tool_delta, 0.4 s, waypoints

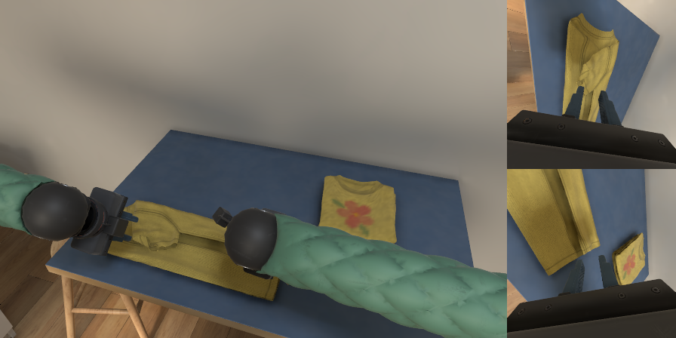R 42 570 486, 20 78 60, 30 -63 72, 28. L -257 559 526, 20 79 58, 29 -61 73, 28. Camera 669, 0 61 79, 100 0 0

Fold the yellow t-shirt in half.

R499489483513495546503 L429557519527491539503
